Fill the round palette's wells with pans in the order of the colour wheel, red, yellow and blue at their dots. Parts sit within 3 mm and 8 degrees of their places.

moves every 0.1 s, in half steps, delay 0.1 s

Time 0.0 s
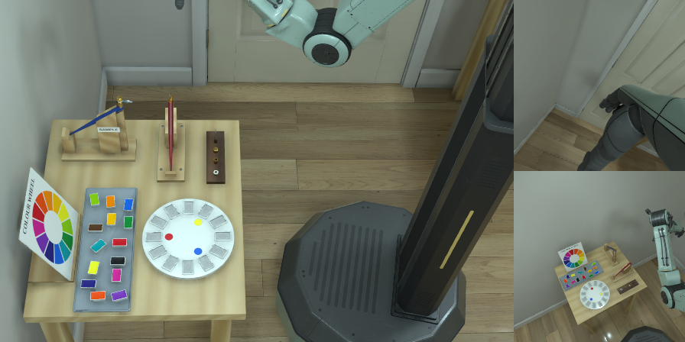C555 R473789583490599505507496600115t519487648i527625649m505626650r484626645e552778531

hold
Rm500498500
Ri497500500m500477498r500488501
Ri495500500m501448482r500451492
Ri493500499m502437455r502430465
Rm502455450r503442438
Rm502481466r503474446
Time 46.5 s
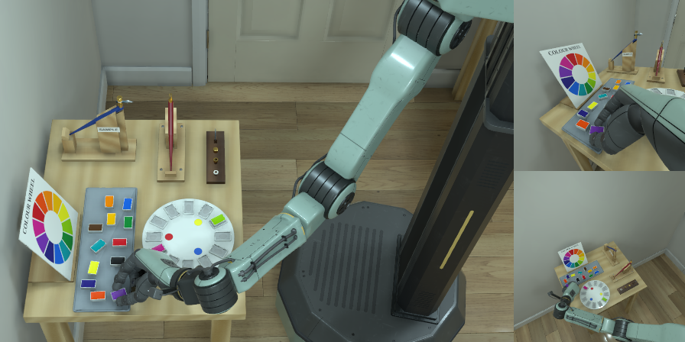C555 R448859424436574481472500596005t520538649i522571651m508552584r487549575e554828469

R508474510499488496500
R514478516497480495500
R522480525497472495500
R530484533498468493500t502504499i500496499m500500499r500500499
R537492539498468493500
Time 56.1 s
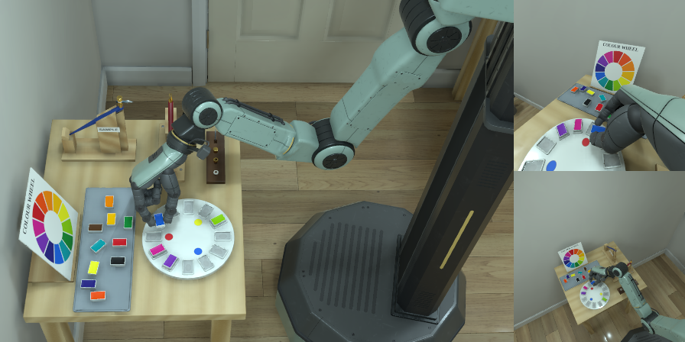C555 R467852463515587453402506481005t519539649i521573651m508553583r487549573e560845513

R579500433506472493500
R573506437504474493500
R563512445504474493500
R547514459504478495500
R530512473504484495500
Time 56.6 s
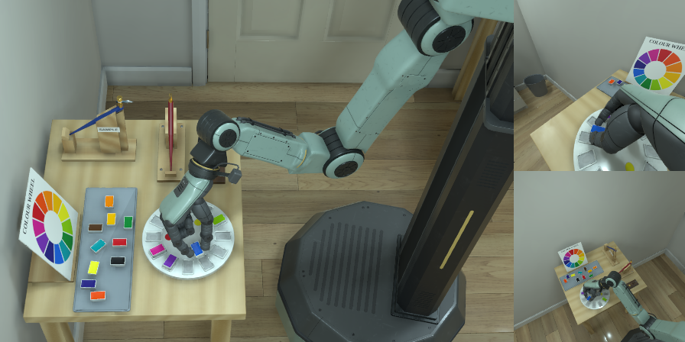C555 R486854448529588462409512460005t520539649i521573651m508553582r487549573e565847508

R517508484501490496500
hold
hold
hold
hold
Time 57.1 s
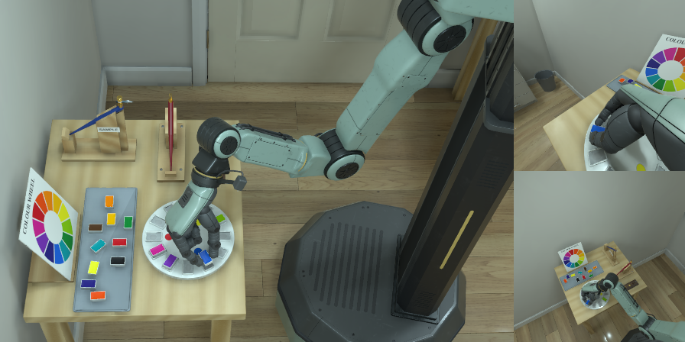C555 R490855444534588466413515453005t520539649i521573651m508553582r487549573e565846507

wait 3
R502508501500498500500
R502516501500496500500
R500516500
R500510500
R500506500
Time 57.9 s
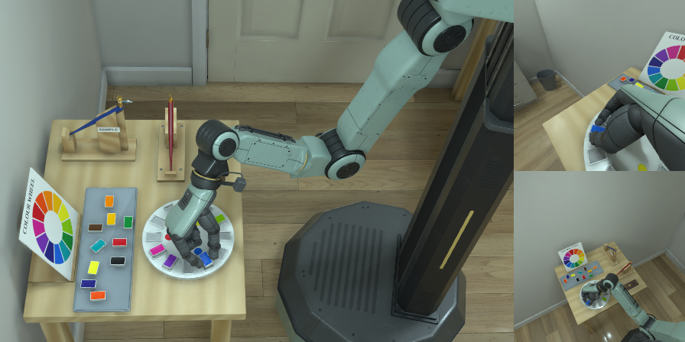C555 R491858444534588466414515451005t520539649i521573651m508553582r487549573e566847507

R500502500499498504500
R502500501492498512500
R505500504488498520500
R505502504490500512500
R502502501493500502500t500504499
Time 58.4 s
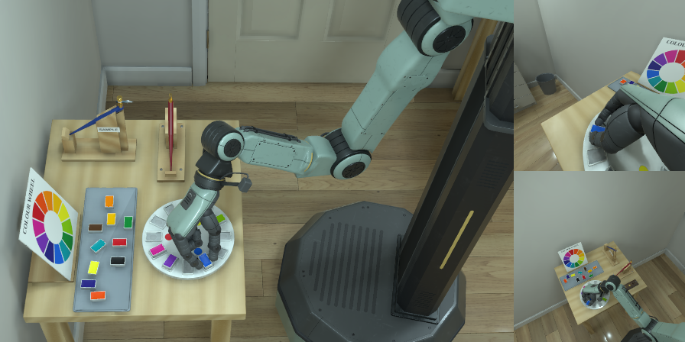C555 R491859444527589463414505449005t520539649i521573651m508553582r487549573e571849510

R498504499489500495500
R497506503486500492500
R499504504491500493500
hold
hold
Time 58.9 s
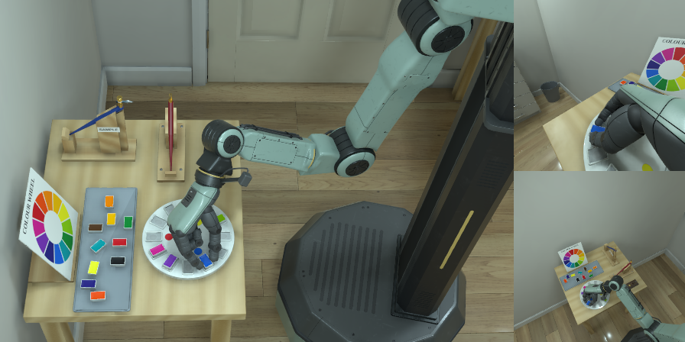C555 R491860444530584455414503449005t520539649i521573651m508553582r487549573e572849511

hold
R500500500498500499500t500502499i500498499
R499500502496500499500t500501500i500500501
Rt500499500i500501500
hold
